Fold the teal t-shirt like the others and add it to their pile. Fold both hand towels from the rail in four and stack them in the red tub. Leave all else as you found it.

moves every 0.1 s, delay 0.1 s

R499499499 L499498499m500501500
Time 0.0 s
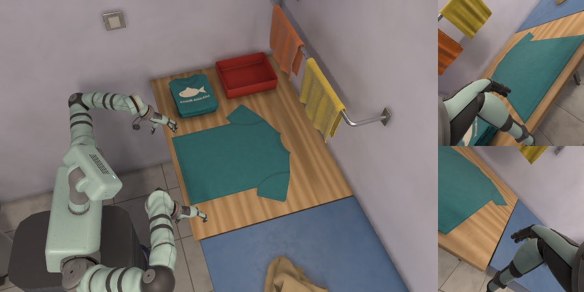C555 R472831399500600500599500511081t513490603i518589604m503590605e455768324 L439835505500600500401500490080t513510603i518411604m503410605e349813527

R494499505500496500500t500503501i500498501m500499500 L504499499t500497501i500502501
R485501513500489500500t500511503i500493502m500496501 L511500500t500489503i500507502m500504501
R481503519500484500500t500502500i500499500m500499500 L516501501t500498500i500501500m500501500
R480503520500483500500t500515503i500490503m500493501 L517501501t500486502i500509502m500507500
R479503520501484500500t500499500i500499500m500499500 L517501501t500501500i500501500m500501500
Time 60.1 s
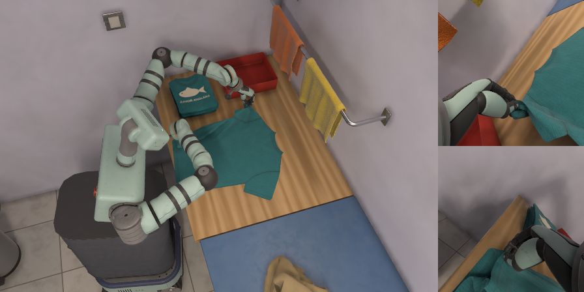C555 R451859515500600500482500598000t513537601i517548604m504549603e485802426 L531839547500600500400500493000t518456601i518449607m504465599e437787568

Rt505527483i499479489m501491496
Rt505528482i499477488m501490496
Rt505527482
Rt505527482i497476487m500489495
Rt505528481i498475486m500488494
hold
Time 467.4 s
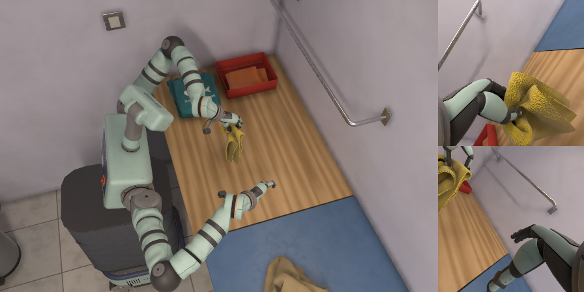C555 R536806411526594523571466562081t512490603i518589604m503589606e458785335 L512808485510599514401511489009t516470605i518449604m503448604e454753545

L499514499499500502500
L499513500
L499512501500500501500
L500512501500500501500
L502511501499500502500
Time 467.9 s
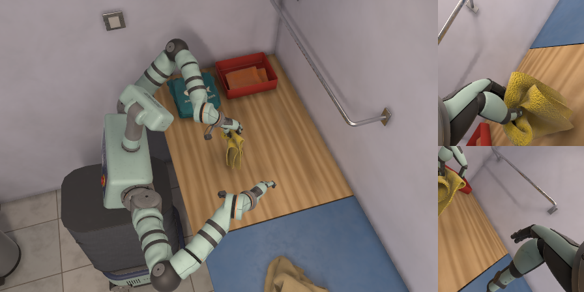C555 R536806411526594523571466562081t512490603i518589604m503589606e458785335 L513816485507599513401509489009t516470605i518449604m503448604e457756544

L505511502
L507511504499500502500
L509510504499500502500
L510509504
L511508505499500502500
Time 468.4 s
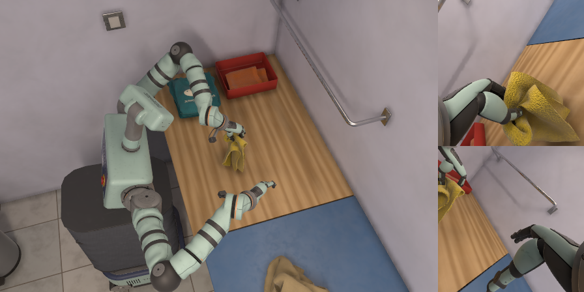C555 R536806411526594523571466562081t512490603i518589604m503589606e458785335 L516823486504599512401505489009t516470605i518449604m503448604e461761544

L511507505
L510506504499500502500
L505503503
hold
hold
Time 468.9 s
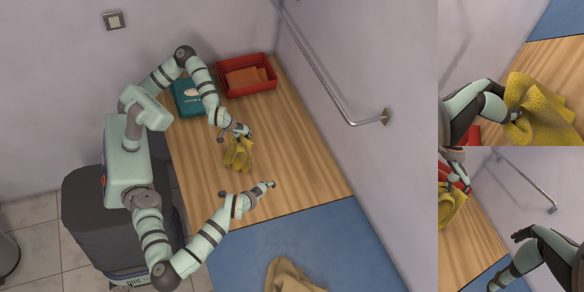C555 R536806411526594523571466562081t512490603i518589604m503589606e458785335 L522828488500599511401502489009t516470605i518449604m503448604e464765545

L499498500
hold
hold
L503501502500500501500
L509503504500500502500
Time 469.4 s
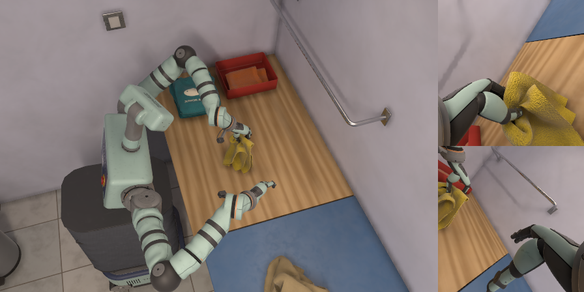C555 R536806411526594523571466562081t512490603i518589604m503589606e458785335 L522828488501599511401502489009t516470605i518449604m503448604e465765545

L514504506499500502500
L515505506499500502500
L515506506499500502500
L515507506499500502500
L514507505499500502500
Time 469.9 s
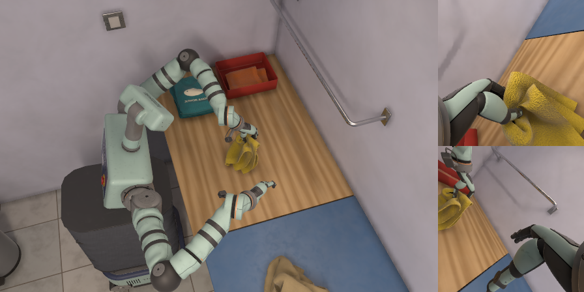C555 R536806411526594523571466562081t512490603i518589604m503589606e458785335 L530831490496599510401497489008t516470605i518449604m503449604e468770545

L514508505499500502500
L515510506499500502500
L515511506499500502500
L515512506500500502500
L515513506500500502500
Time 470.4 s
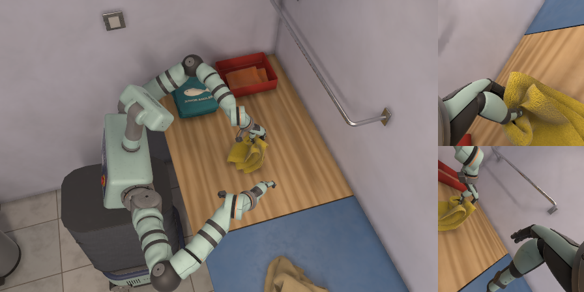C555 R536806411526594523571466562081t512490603i518589604m503589606e457785334 L539837492492599508401493489008t516470605i518450604m503449604e472777544

L515513505499500502500
L515513505499500502500
L514514506499500502500
L514515506499500502500
L515516506499500502500
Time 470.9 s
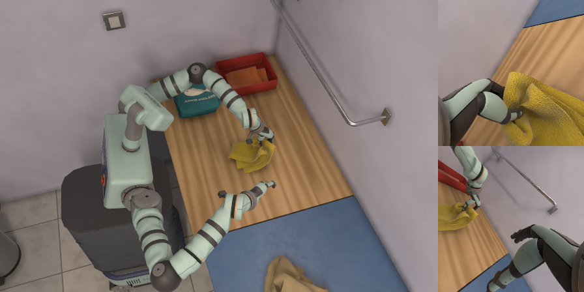C555 R536806411526594523571466562081t512490603i518589604m503589606e457785334 L548845495487599507401488489008t516470605i518450604m503449604e477785541

L514516505499500502500e508517489
L514516505499500502500e508517487
L514517505499500502500
L509512504
L503504502
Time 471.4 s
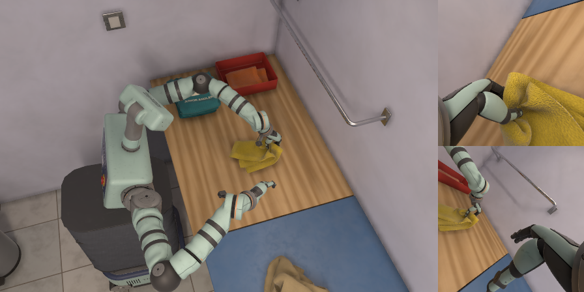C555 R536806411526594523571466562081t512490603i518589604m503589606e457785334 L556855498482598505402483489008t516470605i518450604m503449604e481794535

hold
hold
hold
hold
hold
L498498502
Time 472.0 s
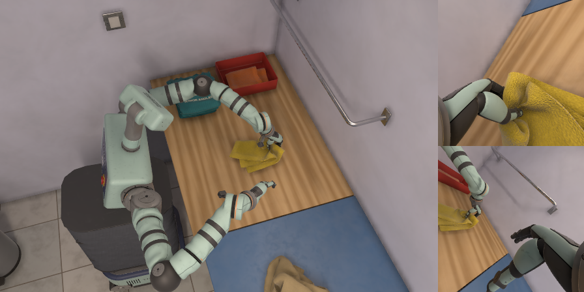C555 R536806411526594523571466562081t512490603i518589604m503589606e457785334 L558857498482598505402483489008t516470605i518450604m503449604e481795535

hold
hold
hold
L500498501t500476489
L502497502t499482493i500509498m500504499
L503496502t497499498i500498500m500497500
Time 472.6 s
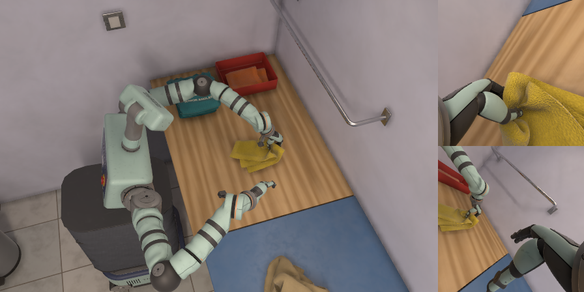C555 R536806411526594523571466562081t512490603i518589604m503589606e457785334 L558857498482598505402483489008t516470605i518450604m503449604e481795535

L503495502t497504499i500497501m500498501
L503491503t496510500i500491501m500492501
L504486502t497505500i500496501m500497501
L503479502t497510499i500491500m500492500
L501474503t498504500i500497500m500498500
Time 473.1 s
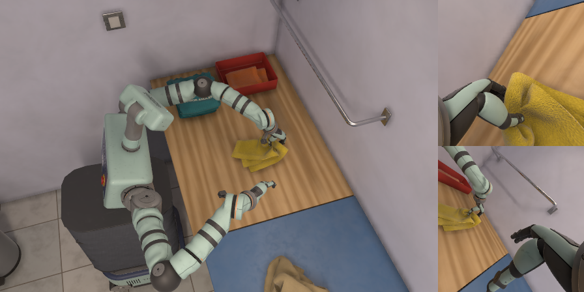C555 R536806411526594523571466562081t512490603i518589604m503589606e457785334 L561852499482598505402483489024t513479605i518442605m503442605e481795533

L496471508500501498500t500507500i500494500m500494500
L491471514499501495500t501502500i500499500m500498500
L488473518499500494500t501506500i500494500m500493500
L486475519499500495500t501501500i500499500m500498500
L485477521498501495500t500506500i500494500m500493500e485487526
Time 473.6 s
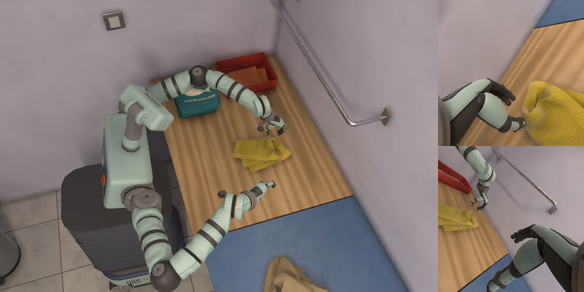C555 R536806411526594523570466562081t512490603i518589604m503589606e457785334 L558838506489599504401490490038t513486604i518435605m503435605e477787541

L484477522498502496500t500502500i500498500m500498500e481487527
L481479524498503496500t500507500i500493500m500493500
L478480526498504496500t500502500i500498500m500499500
L475481528498504497500t500505500i500495500m500496500
L475483527498503498500
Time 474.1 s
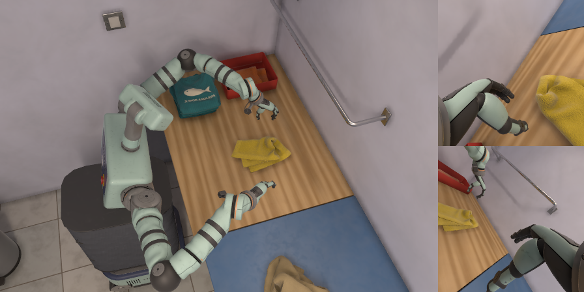C555 R536806411526594523571466562081t512490603i518589604m503589606e457784334 L548827519498600501400498495049t513492604i518430605m503430606e466780558

L483489516499502499500
L494496505t500501500i500499500
hold
hold
hold
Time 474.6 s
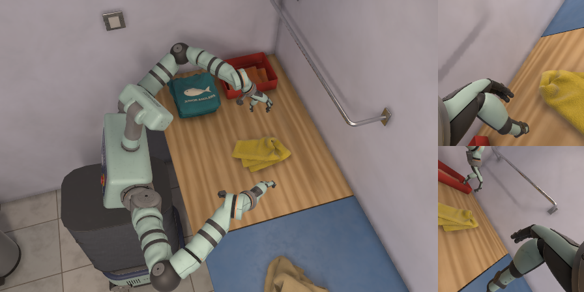C555 R536806411526594523571466562081t512490603i518589604m503589606e457784334 L543823524500600500400500498054t512494604i518427605m503428605e458779566

L498498501
L497498501
L498498501
hold
hold
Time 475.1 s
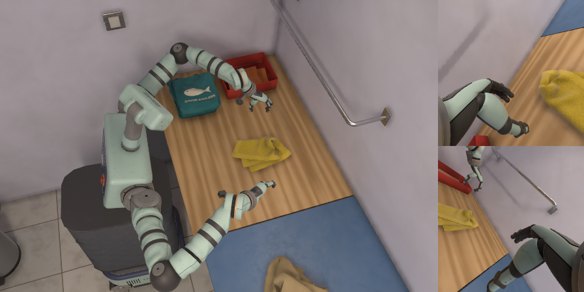C555 R536806411526594523570466562081t512490603i518589604m503589606e457784334 L543823524500600500400500498054t512494604i518427605m503428605e458779566

hold
R491506521497498501500t500502501i500499501 L503504490497506500500t500497500i500501500m500501500
R484514542495496502500t500507502i499495501m500498500 L508510479494513501500t501492500i500505500m500503500
R484517548494495502500t500504501m500495500e537505517 L510513477493516502500t500499500i499500500m500501500
R484517547494495502500t500505501i500494501 L510512477493516502500t500492500i500505500m500503500
R484516545494495502500t500504500m500496500 L509512478493516501500t500499500i500502500
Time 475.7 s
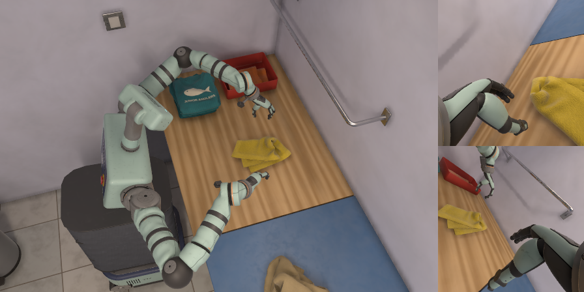C555 R531811425522596518568472567080t513494605i518585605m503588606e468786339 L546827517497600493401498514048t513490605i518430605m503429605e462784564

R484516543494495502500t500504500i500495500m500496500 L507511479493516501500t500495500i500504500
R485517541495495502500t500504500m500496500 L506512481493516501500t501488498i500508499m500505499
R486518540495496502500t500504500i500497500m500496500 L506512482493515501500t500501500i500501500m500501500
R488519538494496501500t500504500i500497500m500495500 L505513484494513501500t500494499i500505499m500504499
R488519537494496501500i500496500m500495500 L504513485495511501500t499504500i500499500m500502500
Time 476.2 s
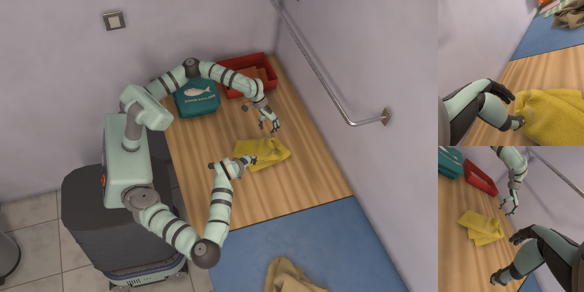C555 R523822449517598509563482576068t513500605i518578606m503581605e488789354 L551834505490598482410499543034t513481604i518436605m503433605e470795559

R489519536495496500500t500503500m500495500 L503513486t500502500e510511487
R490520536495497499500t500503500i500497500m500495500 L502513486500502500500t500503501i500500501m500502501
R491521535495497498500t500503500i500496500m500495500 L502512487
R492521534495497498500t500503500m500495500 L502514488t500499500i500502500m500502500
R493521533495497498500t500503500i500496500m500495500 L502514489t500494499i500503499m500502499
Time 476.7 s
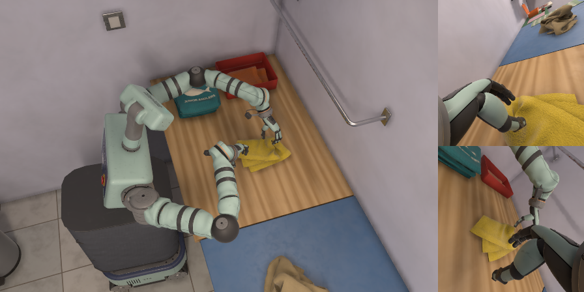C555 R519834469517599499558491581057t513504605i518574606m504574605e502792376 L553843497487597480415499553037t513485605i518436606m503436606e474801553

R495521531495497498500t500506500i500496500m500495500 L502513490t500499500i500501500m500501500
R495520526495497498500t500503500i500496500m500495500 L501512491t500496500i500503500m500502500
R495518522495498499500t500503500i500496500m500495500 L500511493t500501500i500501500m500501500
R496517517497498499500t500504500i500495500 L500510495
R497516513498498499500 L499509496t500501500i500499500
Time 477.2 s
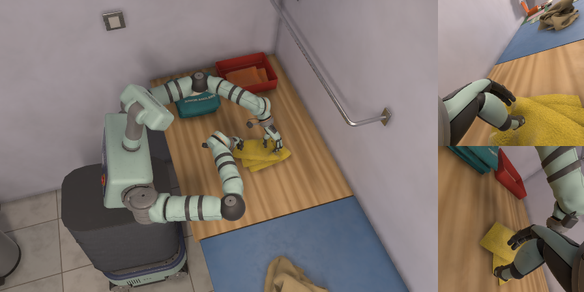C555 R517846485520597489553499585046t513509605i518568606m504567606e508797396 L555851492487597480415499553030t513482604i518439605m503438605e477806549

R498515511t500504500 L499509497
R497514510i500498500m500498500 L499508498
R497514508t500508499i500494499m500496499 L499507498
R497513507t500501500i500499500m500499500 L499507498
R498513506i500501500m500501500 L499507499
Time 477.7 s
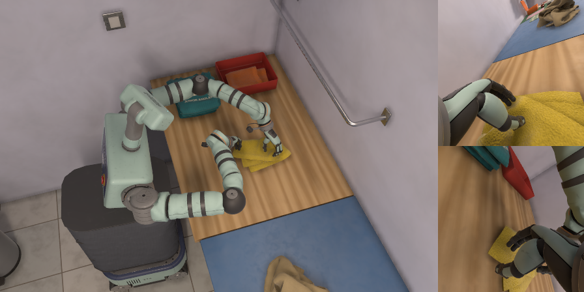C555 R516856491521597487552500585036t513514605i517563605m504563605e508803404 L555856491487597480415500552031t513483604i518439605m503439605e477809548

R498512505t500498500e500508507 L499506499
R498511504i500502500 L499505499
R499509502 L499504499
R499505500 L499503499m500499501
hold
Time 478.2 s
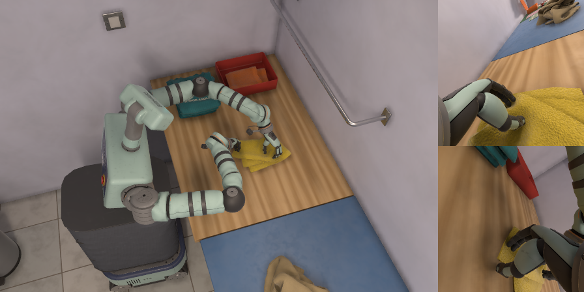C555 R515862494521597488552500585036t513515604i517563605m504564605e509807407 L555860490487597480415500552031t513483604i518439605m503439604e478811547

Ri501501500
hold
R499501500t500502500i501498500m500498500 Lt500498500i500502500m500501501
Rt500505500m500499500 L497501500t500495500i500503500
R500501501t500502500m500498500 Lt500490498i500506499m500502500
R500501501t500501500i501500500m500499500 L497501501t501485497i500509498m500504499
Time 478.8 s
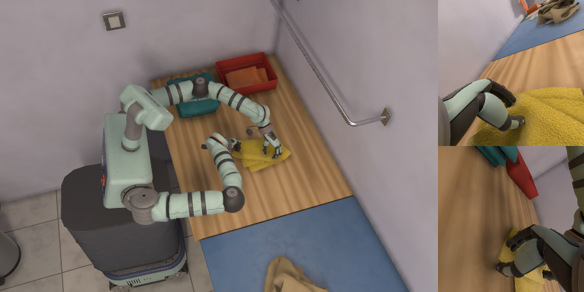C555 R515863494521597488552499585033t513517604i517562605m504563605e509807407 L555860490488597480415500552029t513481604i518440605m503440605e477811547

R500501501t500505499i500497500m500498500 L496501501m500505499
R500501501t500504500i500497500m500496500 L496501501i500506499
R500501501t500504500i500497501m500496500 L497501501t500493498i500505499m500504500
R500501501t500503500m500496500 L497501501
R500501501t500503500i501497500m500496500 L496500501t500495499i500504499m500503500
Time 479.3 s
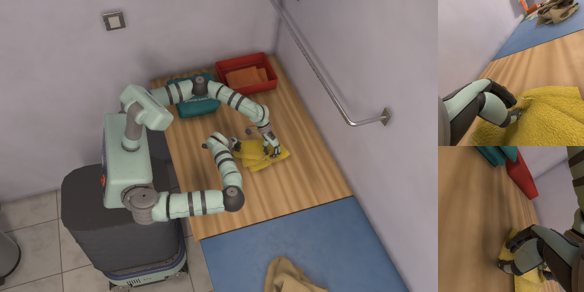C555 R516863495521597488552499585024t513521604i517558605m503558605e508807408 L554860491488597480415500552010t514469602i518448604m504445604e477811549

R500502501t500504500i501496500m500496500 L496500502t500495499i500504499m500503500
R500502501i501496500m500496500
R500501501t500503500m500496500 L497501501t500496499i500504499m500503500
Rt500504500i500497500m500496500 L496501502t500496499m500503500
R499502500i500497500m500496500
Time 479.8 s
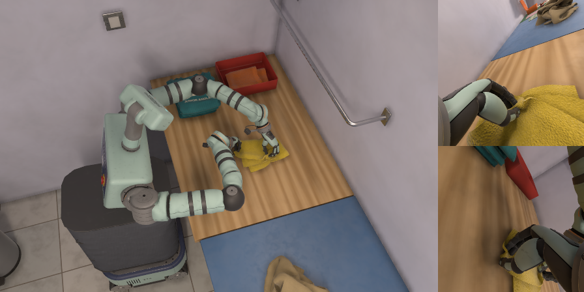C555 R517863496521597488552499585015t513526604i518553605m503552605e508807409 L553860492488597480415500552005t513467602i518450603m504447604e476811550

R500502501t500504500i500496500m500496500 L497500501t500496499i499504499m500503500
Rt500504500m500496500 L497501501t500496499
R499501499t500505500i500497500m500496500 L498500501i499505499m500503500
R499498499t500506499i500501500m500495500 L498497500t501495499
R499494499t500507499m500495500 L498493500i500506499
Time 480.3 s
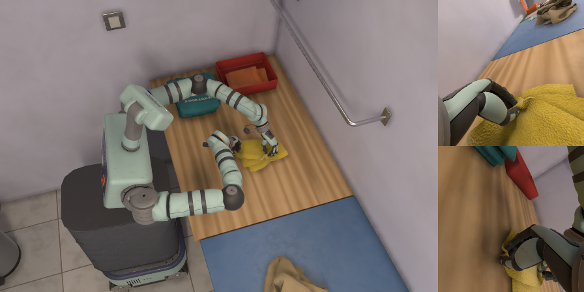C555 R517863497521597488552499585008t513528605i517550605m503548605e508807409 L553860492487597480415500553004t513466602i517451604m504448604e476811551

R499489499t500507499m500494499 L498489500t501494498m500503499e501493498
R499485499t500506500m500494500 L498485500i500506498m500504499
R498484499t500506500i500501501m500494500 L498484499t501494498i500506498
R498486499t500507499m500493499 L499486499
R499491499m500497498 L499491499t501493498
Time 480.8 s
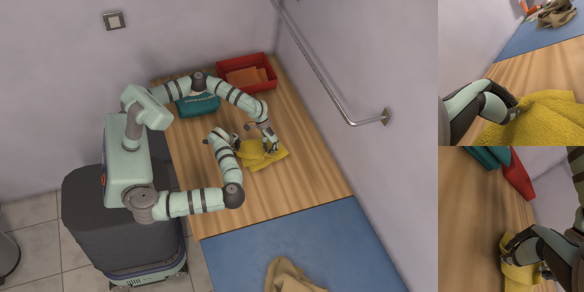C555 R516857496521597488552500586004t513532606i517553606m503543607e508804409 L552854492487597480415500552002t513466602i518452604m504451604e476807551

Rt500512496i500494498m501494497 Li499506498m500502499
Rt501517494i500490497m501493496
Rt501519493i500489496m501491496 Li499507498m500503499
R499498500 Lt501493497
hold
L499499499t501492497i500508497
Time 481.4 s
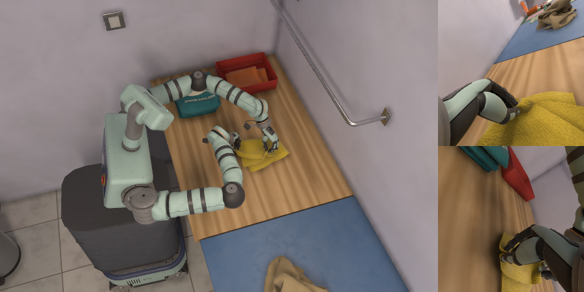C555 R517855496521597488552500585001t513533606i518549605m502543607e508802409 L552852492487597480415500553001t513466603i517452605m503452604e476806551

L499499498m500503499
L499499498
hold
R499499499
hold
R500496498500499500500 L500497500500499500500
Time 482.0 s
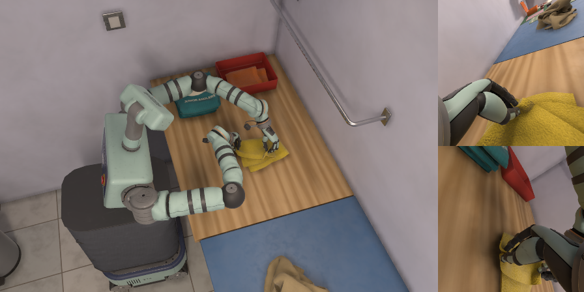C555 R517855496521597488552500585001t513533606i518549605m502543607e508802409 L553853492487597480415500552001t513466603i518452605m503452604e476806551

R503492496500497500500 L502495500500498500500
R505490494500496500500 L504493500500498500500
R505490493500496500500 L505493501500497500500
R505490493500496500500 L505494501500497499500
R505491494500496500500 L505494501500497499500
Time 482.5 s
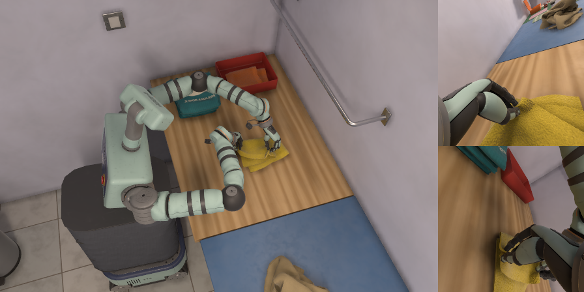C555 R519852494521597489547500588001t513533606i518549605m502543607e508801405 L555851492487597479413499549001t513466603i518452605m503452604e476805550

R505493494500495500500 L505495501500497500500
R505494493500495500500 L504496501500497500500
R506495492500496500500 L504497501
R506496493500496499500 L505497501500498500500
R506498493500495500500 L505498501500497500500
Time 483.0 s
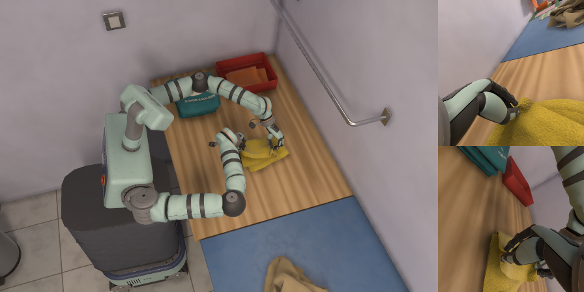C555 R522849491522597490540500592000t513533606i518549605m502543607e508801400 L558849493489597478411500545001t513466603i518452605m503452604e477804548

R506499493500495500500 L505498501500496499500
R506499492500495500500 L505499501500496499500
R507500492500495500500 L504500501500496500500
R507501492500495500500 L504500501500496500500
R507502492500495500500 L505500501500497500500
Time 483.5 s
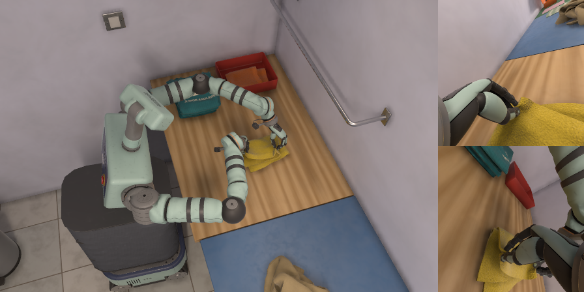C555 R526849487523597493530500595000t514533606i518549605m502543607e508802394 L562849494490597477408500539001t513466603i518452605m503452604e478804545

R507503492500494500500 L505501501500497500500
R507504492500494500500 L505502501501496499500
R507504491500495500500 L505503501501496499500
R507505491500495500500 L505503502500496500500
R506505494500496500500 L503502501
